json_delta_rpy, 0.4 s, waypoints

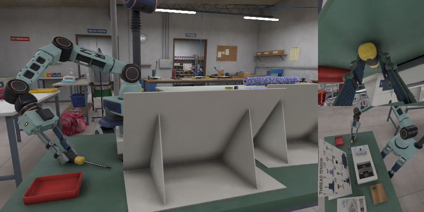R 305 -460 26, 58 34 -74, -51 86 -1, 31. Base. Camera 960 -654 318, -71 68 -20, 69 72 0

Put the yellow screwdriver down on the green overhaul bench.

{"arm": {"rotation": {"roll": 0.0, "pitch": 0.5, "yaw": 0.0}, "grip": 0.38}, "base": {"forward": -0.1, "left": 0.0, "turn_left": 0.0}}
